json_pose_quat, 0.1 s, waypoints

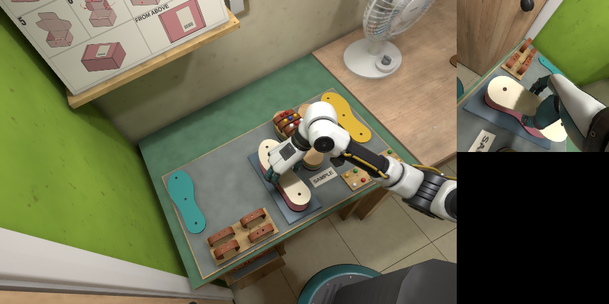R 467 -250 101, 3 0 -100, 57 82 1, 54, tips 15 11 124, 24 78 126, 7 81 125, -10 43 56, -22 42 51. Base. Camera 332 61 896, 36 -34 -87, -86 -48 -17
{"arm": {"position": [0.467, -0.250, 0.101], "rotation": [0.013, 0.298, 0.954, 0.003], "gripper": 0.054, "thumb": [0.015, 0.011, 0.124], "index": [0.024, 0.078, 0.126], "middle": [0.007, 0.081, 0.125], "ring": [-0.010, 0.043, 0.056], "little": [-0.022, 0.042, 0.051]}, "base": [0.000, 0.000, 0.000]}

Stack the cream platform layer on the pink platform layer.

{"arm": {"position": [0.468, -0.247, 0.087], "rotation": [0.041, 0.297, 0.954, -0.010], "gripper": 0.039, "thumb": [0.017, 0.021, 0.123], "index": [0.023, 0.073, 0.125], "middle": [0.007, 0.076, 0.124], "little": [-0.022, 0.041, 0.051]}, "base": [0.001, -0.001, 0.001]}
